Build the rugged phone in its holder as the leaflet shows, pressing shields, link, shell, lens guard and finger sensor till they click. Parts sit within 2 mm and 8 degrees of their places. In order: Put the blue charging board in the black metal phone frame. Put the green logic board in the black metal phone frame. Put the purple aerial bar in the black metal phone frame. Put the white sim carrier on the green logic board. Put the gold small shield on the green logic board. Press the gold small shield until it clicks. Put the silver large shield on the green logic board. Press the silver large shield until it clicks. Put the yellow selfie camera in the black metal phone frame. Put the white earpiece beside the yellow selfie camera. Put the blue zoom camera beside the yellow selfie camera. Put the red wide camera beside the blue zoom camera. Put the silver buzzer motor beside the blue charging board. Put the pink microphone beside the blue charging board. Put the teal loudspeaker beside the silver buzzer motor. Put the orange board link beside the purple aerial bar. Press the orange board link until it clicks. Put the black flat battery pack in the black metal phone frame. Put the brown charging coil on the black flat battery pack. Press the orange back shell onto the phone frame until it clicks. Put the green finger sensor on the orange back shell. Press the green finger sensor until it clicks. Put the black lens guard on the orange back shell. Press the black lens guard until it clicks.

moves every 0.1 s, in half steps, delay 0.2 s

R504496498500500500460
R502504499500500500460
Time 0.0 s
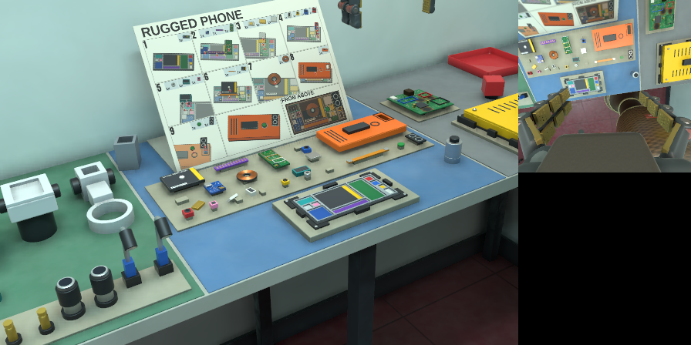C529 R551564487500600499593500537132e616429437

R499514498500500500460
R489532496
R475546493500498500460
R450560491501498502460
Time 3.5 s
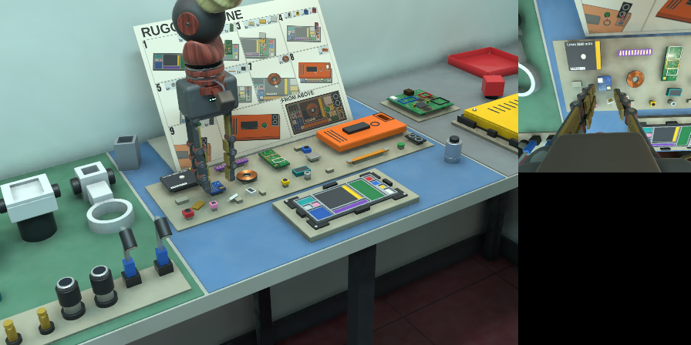C529 R474626474501600500588500548039e550488448

R504510498
R504506498
R504502498
hold
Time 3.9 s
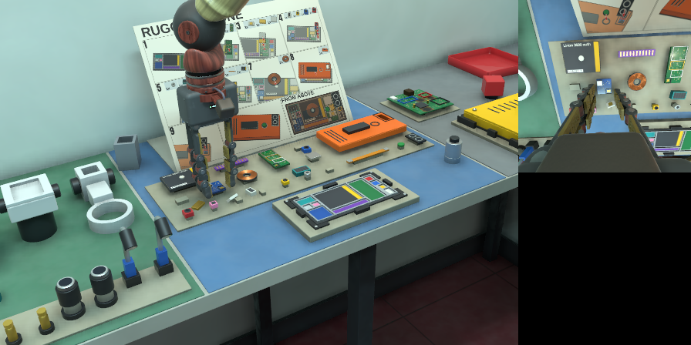C529 R474629474501600499588500547039e550490448

hold
R502496499
hold
hold
R502496499500500500491
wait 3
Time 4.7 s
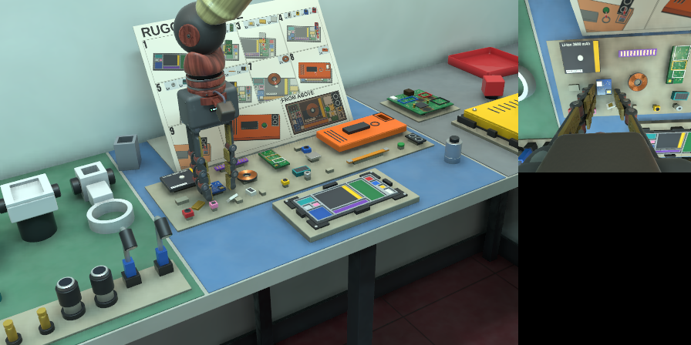C529 R474630475501600499588500547039e549491448

hold
hold
hold
hold
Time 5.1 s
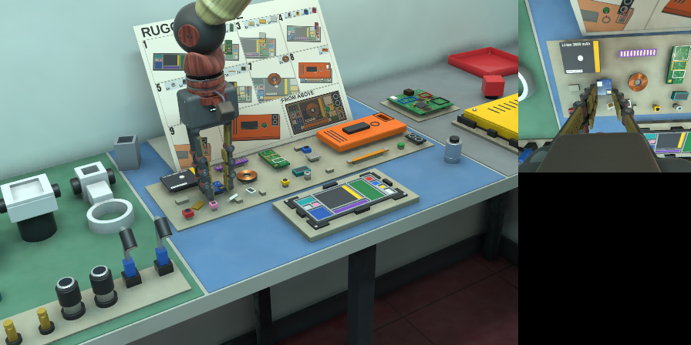C529 R474630475501600499588500547031e549491448

R505488498
R510480493
R524474485
R542476475
R561480465498500501500
R575484456
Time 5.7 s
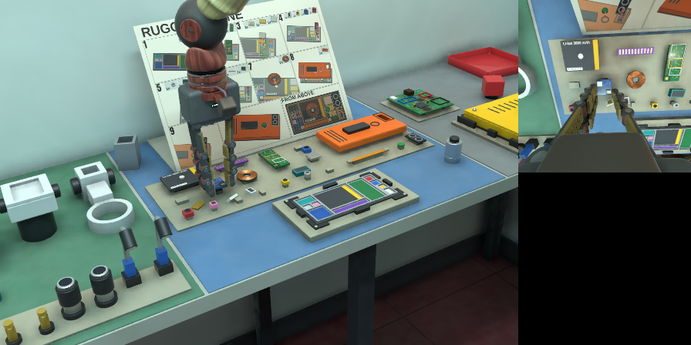C529 R477627473501600499588500547031e552485447

R585490450497500499500
R589492448497500499500
R590496447
R590496447497500499500
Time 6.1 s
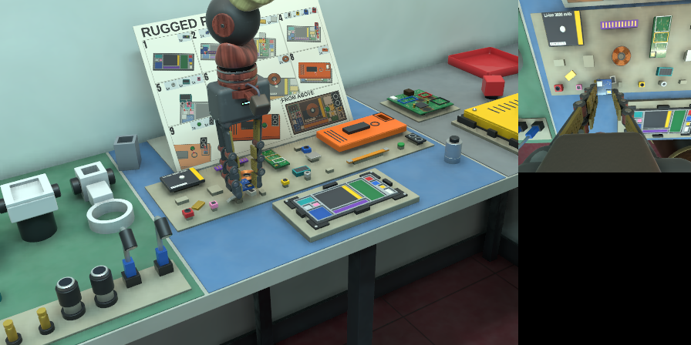C529 R492625464500600498588501547031e559474443

R588498446497500499500
R583498451
R573500457497500499500
R557502466
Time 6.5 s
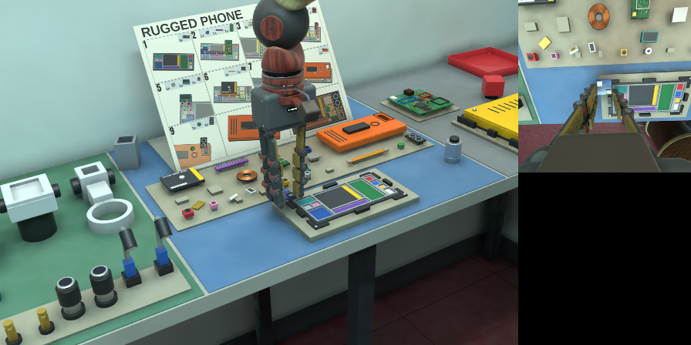C529 R509625454500600497588502547031e565466438

R538504477
R523506488
R508500494498500501500
R505498498
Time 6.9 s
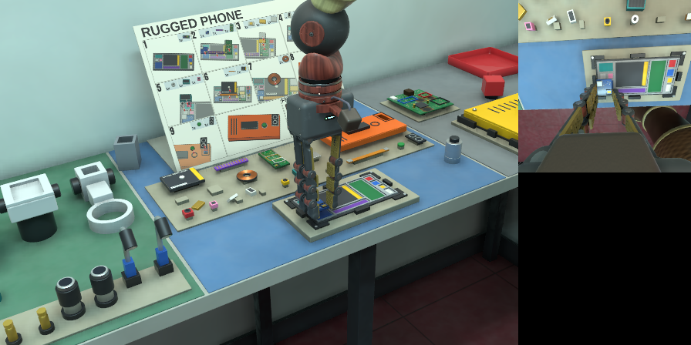C529 R520626448500600496588502547031e568464437

hold
hold
hold
hold
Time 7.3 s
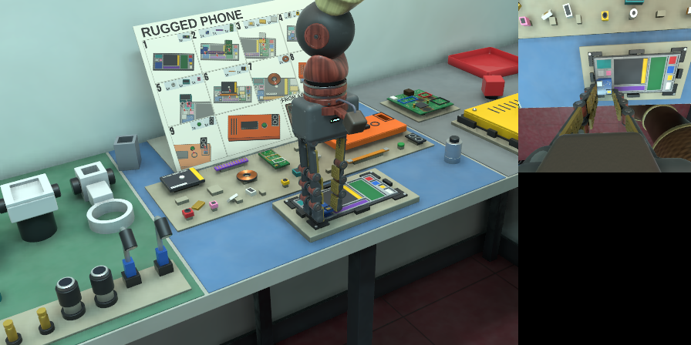C529 R520626447500600496588502547031e568464437

hold
R502498499
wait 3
R502500499
R502502499
R502502499
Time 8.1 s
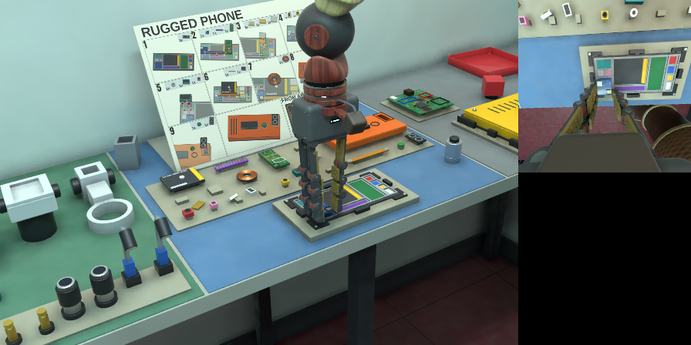C529 R520627447500600496588502547031e568464437

R501500497501498502500
R502500499
R504500498
R503498501502500499500
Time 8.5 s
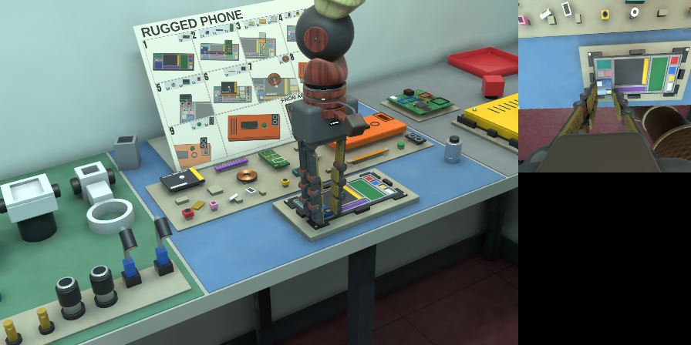C529 R520628447499600496588503548031e567465437

R503498501
R502498499504500498500
R502498499505502498500
hold
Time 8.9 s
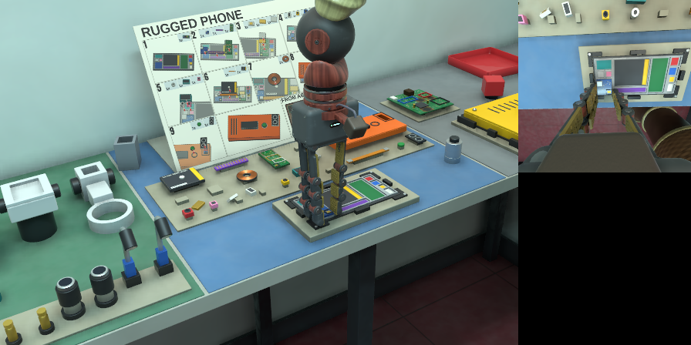C529 R520628448500600497588502548031e567465437

R502498499503500501500
hold
hold
hold
